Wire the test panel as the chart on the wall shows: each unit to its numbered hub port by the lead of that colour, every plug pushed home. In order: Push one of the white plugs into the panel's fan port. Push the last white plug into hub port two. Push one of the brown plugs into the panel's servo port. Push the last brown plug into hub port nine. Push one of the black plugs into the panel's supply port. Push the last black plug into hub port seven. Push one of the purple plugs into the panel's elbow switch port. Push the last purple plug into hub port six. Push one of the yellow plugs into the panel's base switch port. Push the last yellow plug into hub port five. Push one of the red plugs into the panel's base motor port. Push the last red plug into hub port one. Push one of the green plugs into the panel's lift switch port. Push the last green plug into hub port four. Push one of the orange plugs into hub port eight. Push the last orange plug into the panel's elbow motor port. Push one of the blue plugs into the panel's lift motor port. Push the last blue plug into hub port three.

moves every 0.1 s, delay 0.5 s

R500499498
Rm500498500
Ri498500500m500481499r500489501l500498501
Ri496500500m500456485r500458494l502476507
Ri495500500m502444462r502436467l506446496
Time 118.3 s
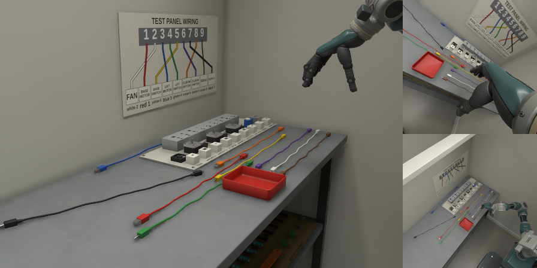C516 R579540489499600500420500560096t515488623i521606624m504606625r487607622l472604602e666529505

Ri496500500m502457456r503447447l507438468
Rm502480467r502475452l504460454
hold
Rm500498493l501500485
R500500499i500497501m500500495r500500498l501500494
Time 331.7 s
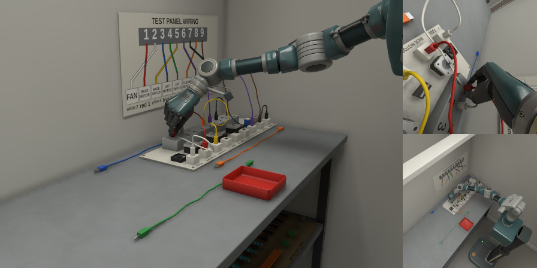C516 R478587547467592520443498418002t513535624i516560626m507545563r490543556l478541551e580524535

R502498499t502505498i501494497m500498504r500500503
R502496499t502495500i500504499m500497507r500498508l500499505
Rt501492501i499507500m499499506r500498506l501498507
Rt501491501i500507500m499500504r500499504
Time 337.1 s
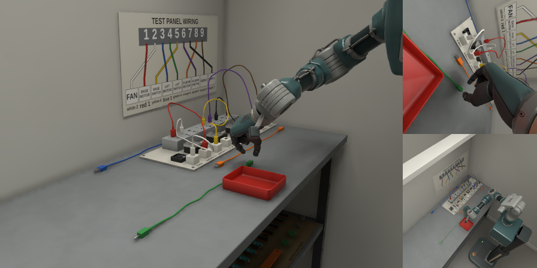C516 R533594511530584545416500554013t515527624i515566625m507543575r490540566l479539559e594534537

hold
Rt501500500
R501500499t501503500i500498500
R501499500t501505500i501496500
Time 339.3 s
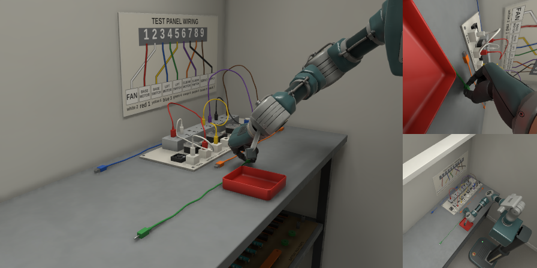C516 R534597512534579552416500555001t515535624i516559626m507544569r490540561l479540555e590535534

R500488500499501501500t501512496i502489496m500501498r499501498l500501498
R497480505496504503500i502488496m500500497
R495476511492509506500m500500497r500501498l500501498
R492473517489513509500m500501498
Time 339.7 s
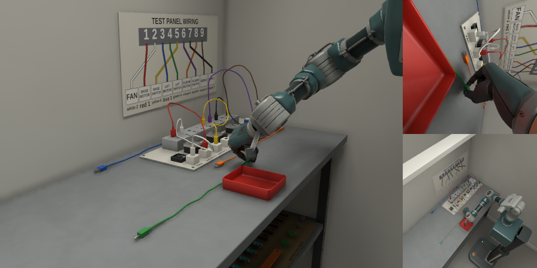C516 R533597512534579552416500555001t515535624i516558625m507544567r490541559l479540554e590535534

R490470521486515512500e517486516
R489469524486517514500e519485517
R490469524486518516500e520488514
R490469524487518517500e521490512
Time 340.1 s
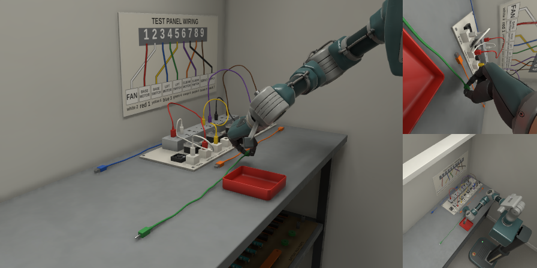C516 R532590515533583544420500560000t515536624i516558625m507544564r490542557l478541552e593533537

R490468524488518518500
R491470523490518519500
R494473523491518519500
R498478523492518520500
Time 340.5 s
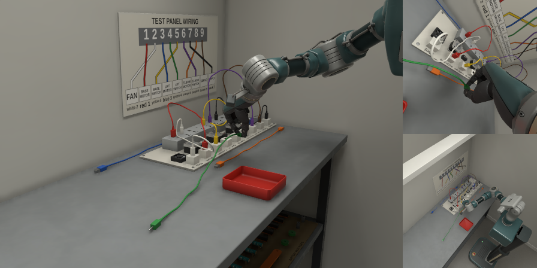C516 R527577524522596518438500578001t515536624i516558625m507545563r490543556l478542551e600527544

R503485523494518521500
R510494522495518521500
R517502522496518521500
R523509522498518522500e544500500
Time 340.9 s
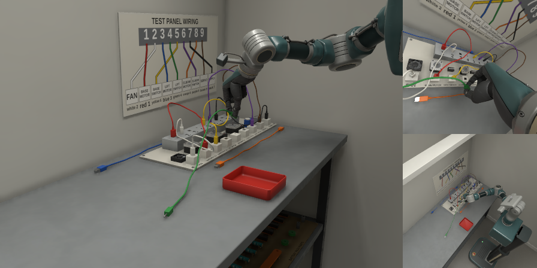C516 R522564534496600499461500592001t515536624i516558625m507545563r490543556l478542551e609524547

R526514522500518522500e545498499
R528517522501518522500
R528519522502518522500
R521523522504518520500
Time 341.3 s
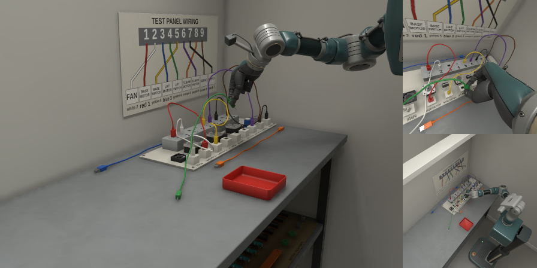C516 R525561545464593496488500599001t515536624i516558625m507545563r490543556l478542551e624525549

R511528522505517519500
R498531519504512514500t502513495i502487495m500500499r500501499
R485529513e485519492
R482523507t503516494i503484494
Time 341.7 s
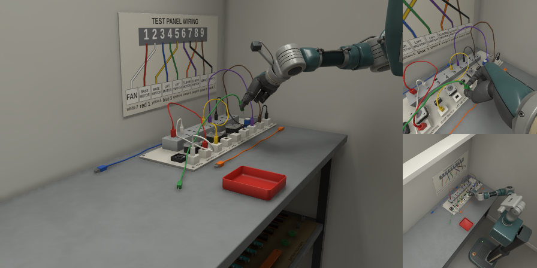C516 R536567556436576510516500599001t515536624i516558625m507545563r490543556l478542551e642525547

R487517503t503518493i503482492
R495511501t503521492i504479491e496511493
R499504499t502514496i502486495l500500499e500507495
Rt502512496i502489496e500502499
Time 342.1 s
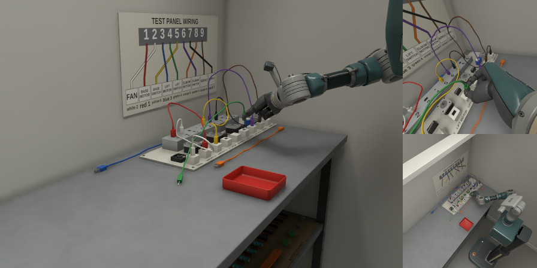C516 R535580565426562526532500595001t515536624i516558625m507545563r490543556l478542551e641534542

R500499499
hold
hold
R500499499500500501500
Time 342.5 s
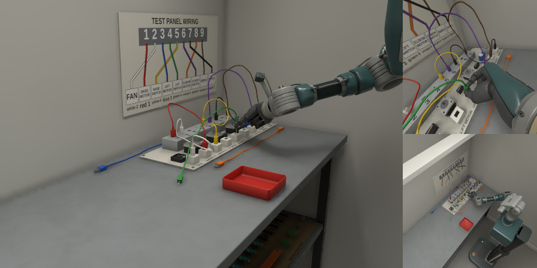C516 R532585566426562526532500595000t515536624i516557625m507545562r490543556l478542551e638538540

hold
R500499499
hold
hold
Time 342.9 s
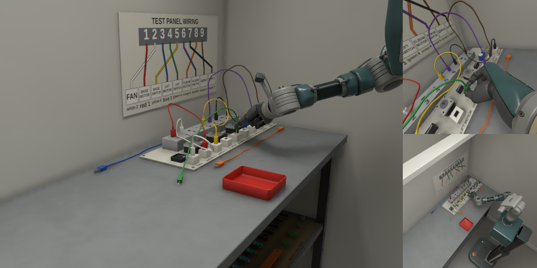C516 R531585567426562526533500595001t515536624i516558625m507545562r490543556l478542550e638538540

R500499500501501500500
R499499501
R499499500501500500500
hold
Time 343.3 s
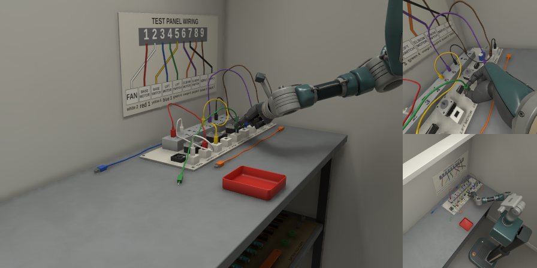C516 R531585567425561526533500595001t515536624i516558625m507545562r490543556l478542550e638538540

hold
hold
R500502499
R500505499e501505496
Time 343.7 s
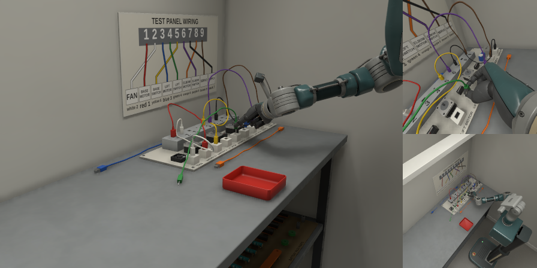C516 R531585567425561527533499594001t515536624i516558625m507545562r490543556l478542550e638539540

R501506499e502507494
R501505498e503507494
hold
R500502499
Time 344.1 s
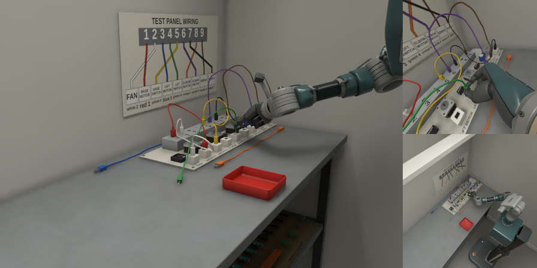C516 R531585567426561527533499594001t515536624i516558625m507545562r490543556l478542550e638539539

Rt501514495i502485495
Rt502517494i503483493
Rt502520493i504480492
R501502498t502520492
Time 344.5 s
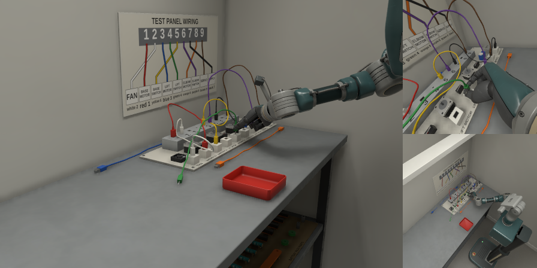C516 R531587567425561527533499594000t516536624i516558625m507545562r490543556l478542550e638542537

R501503499i502480491
R500503500t500517494i497482492
R500504500i497481491
Rt501517494i500482493
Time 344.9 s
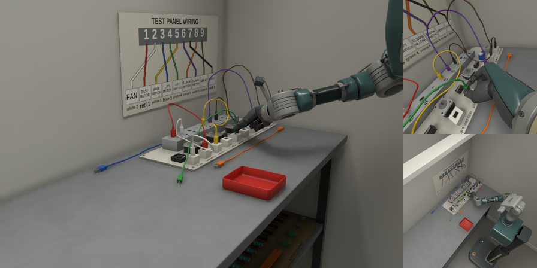C516 R531588567425561527533499594000t516536624i518558625m507545562r490543556l478542550e638542537

R500502499499500500500i502483493
hold
R500501499500500500500
Rt501516494
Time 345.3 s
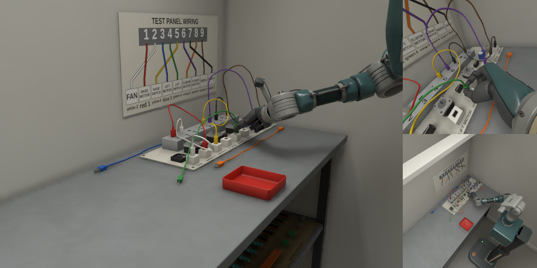C516 R531589567425561527533499594000t517536624i517557625m507545562r490543556l478542550e638542537

hold
Rt502517494
R500504498t502519493i501481492
R500507498501500499500
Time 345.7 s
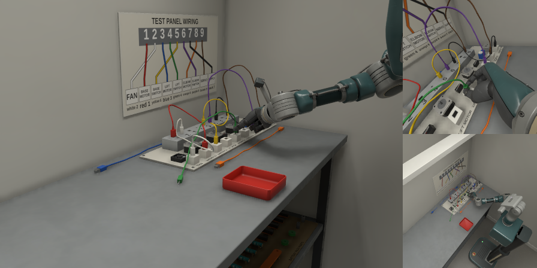C516 R531589567425561527533500594000t517536624i518557625m507545562r490543556l478542550e638542537

R500508498502500499500
R500509498
R500509498
R500508498
R500507498
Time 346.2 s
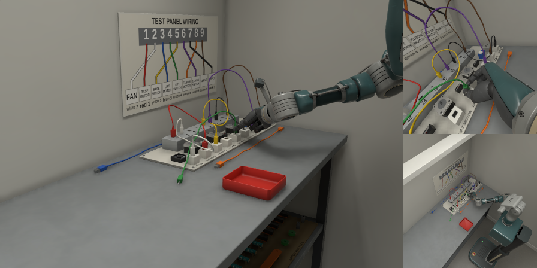C516 R531589567425560527533499594000t518536624i518557625m507545562r490543556l478542550e638543536

R500508498
Rt499519493
hold
hold
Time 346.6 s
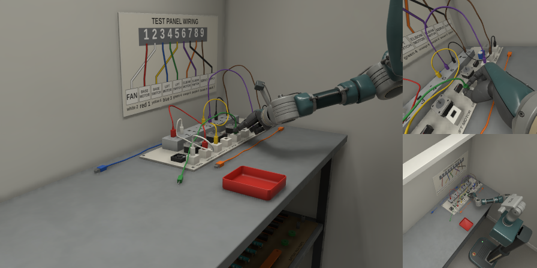C516 R531591568425560528533497594000t519536624i517557625m507545562r490543556l478542550e638543536

R499504498t498512496i501488496
R499500498t500502499i500498499e501503497
R499499498t500499500i500501500e502505495
R499498498t501498500i501501500e502505495
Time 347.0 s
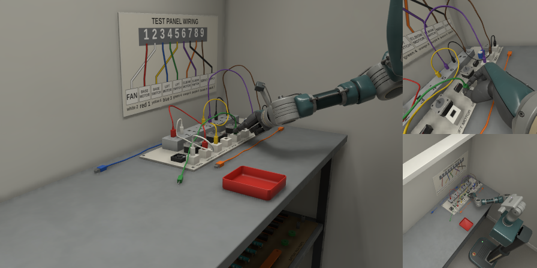C516 R531591567425560528533497594000t519536624i517557625m507545562r490543556l478542550e638544536

Rt500498500i500502500
Rt501498500i500502500
Rt499496500i499505500m500499503r500498502l501499502
Rt498496500m500499504r500499504l501498505
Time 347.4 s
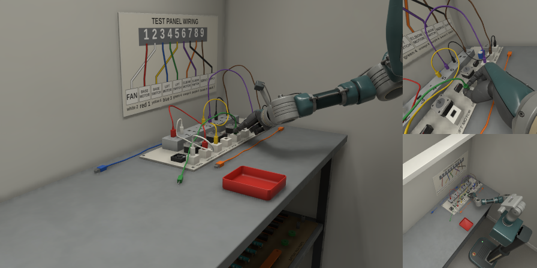C516 R531591567426561528533497594002t519535624i516559625m507545562r490543556l478542550e638545535

Rt497497500i499503500m499499508r500498507l500499504
R502498499t497497500i499502500m499500505l501498504
R509493496i499502500m500500503r500500504l501499504
R516486492500499500500t499498500m500500502r500500502l501499504
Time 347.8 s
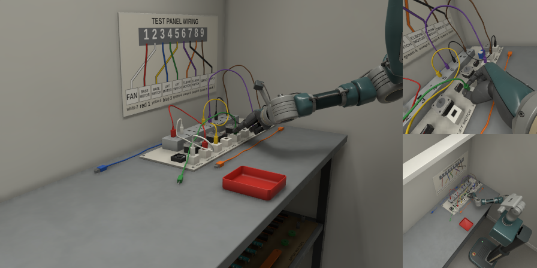C516 R531590567426561528533498594006t519532624i516562625m507545563r490543556l478542551e638545534

R520479485499496499500m500500502r500500502
R520475476498492497500m500500502
R510474464498485494500m500500502r500499502l500500501
R498476455498478491500m500500502e510474514
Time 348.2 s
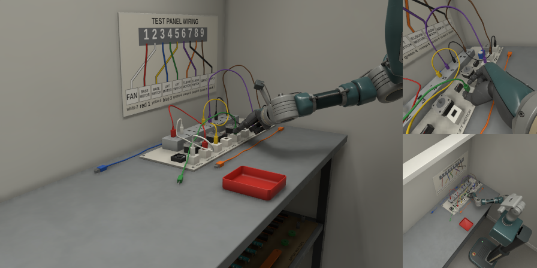C516 R532589567426561528533497594011t516529624i515566626m506544569r490541563l479539556e640545534

R489479452499474490500m500500502e502477514
R486481452499473490500m500500502e496483512
R484483452500474490500e491489510
R483485453501474490500
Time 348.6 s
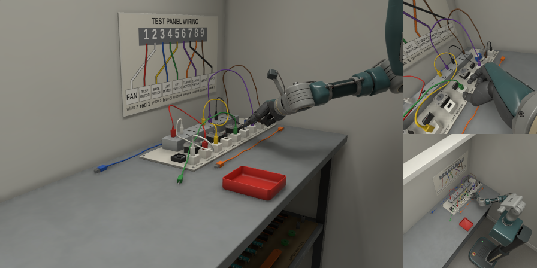C516 R540579556426565517521498598013t515528624i515567626m506544571r490541565l479539559e650536538

R478489455502473490500
R474493459504473490500
R469499463505474491500
R465505465505474492500
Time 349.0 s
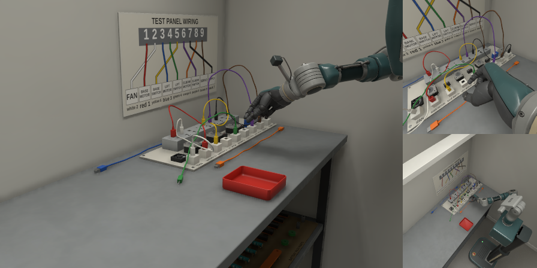C516 R535571535436576489482499598013t515528624i515567626m507544574r490540566l479539559e647529543

R461511468506474492500e453504500
R458514471507474493500
R456515472508474494500
R457516472509474495500
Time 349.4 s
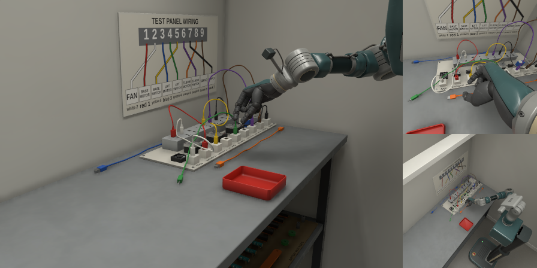C516 R524569516456585472445499584013t515528624i515567626m507544574r490540566l479539559e634532545

R459517473509475496500
R462517475509477496500
R470517480508480498500e461493488
R479516486506484499500
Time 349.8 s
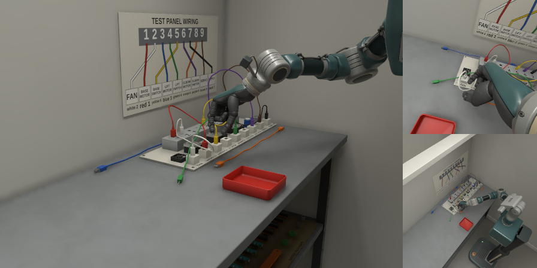C516 R507575503478592468417500556013t515528624i515567626m507544574r490540566l479539559e612534543

R490515493505488500500
R497512497503492500500
R501507499
R501502499
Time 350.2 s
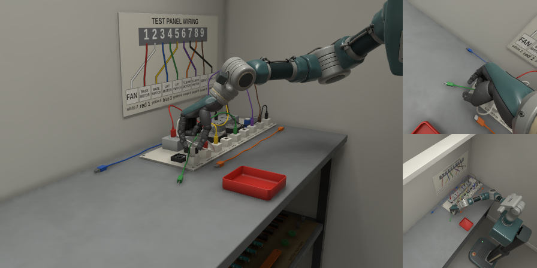C516 R491583493494597475403500523013t515528624i515567626m507544574r490540566l479539559e592532537

hold
hold
hold
hold
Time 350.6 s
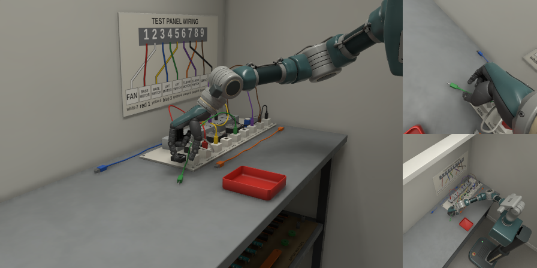C516 R488588491498598479401500511013t515528624i515567626m507544574r490540566l479539559e588531535

R500500498
R500501498
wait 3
R500502497497500501500
R499505494492500501500
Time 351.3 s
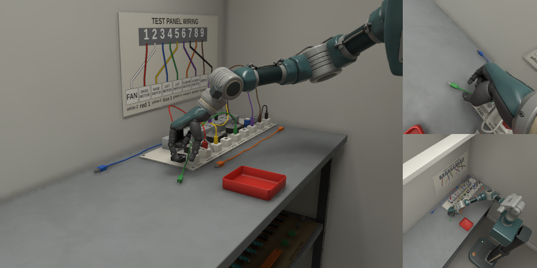C516 R488589491498598479401500511013t515528624i515567626m507544574r490540566l479539559e588532535

R498509491487501501500
R497512489483501502500
R497516488482501502500
R497516490485501502500
R498516493491501502500
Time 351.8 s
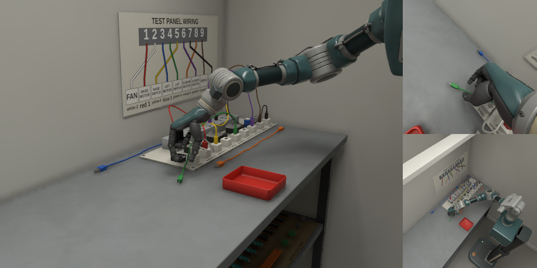C516 R488590490497597476401500511013t515528624i515567626m507544574r490540566l479539559e589533535

R500514497496501501500
R501508498
hold
hold
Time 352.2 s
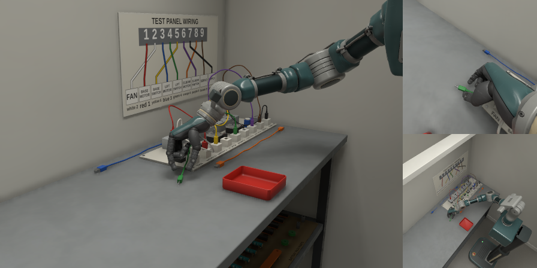C516 R486595485495588453401501512013t515528624i515567626m507544574r490540566l479539559e590538532

R501500498t500504500i501495500
R502498498
Ri501494500
Rt499503500i500494500
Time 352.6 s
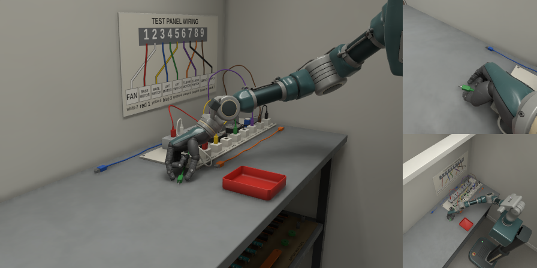C516 R486599484493585448401500513012t515528624i515566625m507544574r490540566l479539559e590540530

Rt499503500i500495500
Rt499503500i500494500
Rt500504500i501494500
Rt501502499i501496498
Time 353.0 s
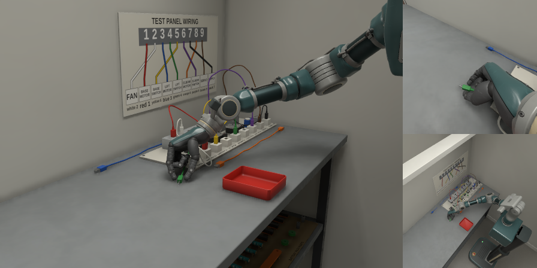C516 R486599484493585448401500513007t515531624i516562626m507544574r490540566l479539559e590540531

Rt501507498i501492497m500500498r500500498l500500499
R500499499t502512496i502488495m500500497r500500497l501500497
R500495499t502513496
R500491498t501514496i502488496m500500497r500500497
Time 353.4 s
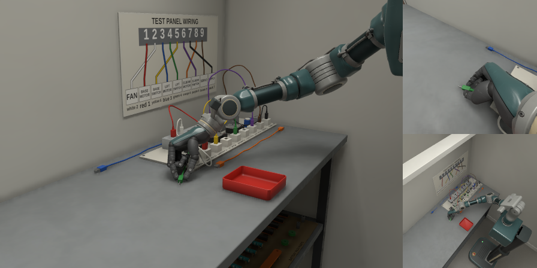C516 R486599484493585448401500513003t514533624i516557626m506544574r490540566l479539559e590540531

R501493498t501513496m500500497r500500497l501500497
R501497499m500500497
R500499499i502487495m500500497r500500497
Rm500500497r500500497l500500498
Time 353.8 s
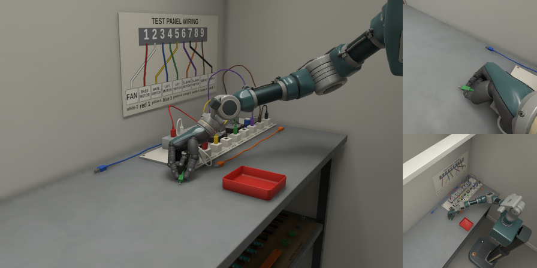C516 R486598484493585448401500513001t515534624i516556625m507544572r490540563l479539557e590539531

hold
Rt502512496m500500497r500501498l500501498
R501495499
R501488499
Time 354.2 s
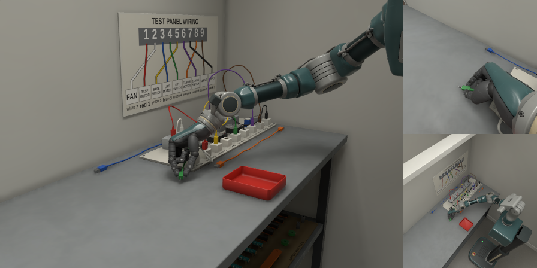C516 R486596484493585448401500513001t515534624i516556626m507544568r490540560l480539554e591539532

R502478501504499500500m500501498r499501499l500501499
R504468503509498499500e498481513
R506457505514497499500e495473516
R507449507518495498500r500501499l500501499
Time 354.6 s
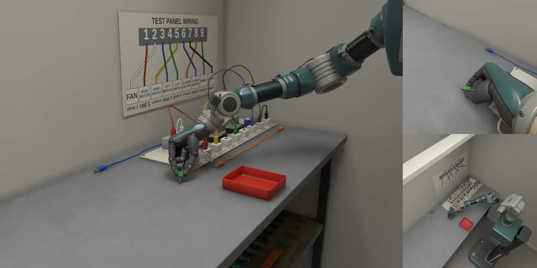C516 R486596484493585448401500513001t515534624i516556626m507544565r491541558l479540552e591539532

R509444511521495498500
R510443515523494498500
R512448523525494499500
R514455532526493499500
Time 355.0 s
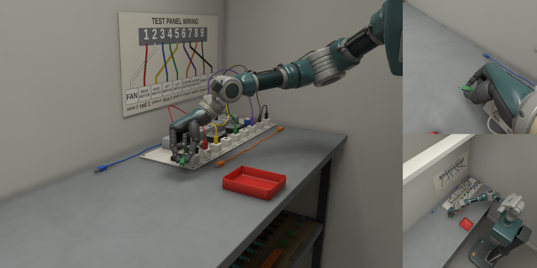C516 R488582486495591459401499510001t515534624i516556626m507545563r490542557l479541551e590531537

R516464540526494499500e508465515
R517475546525494500500e516471515
R517483551524494501500e523480514
R517487553523494501500e527485513
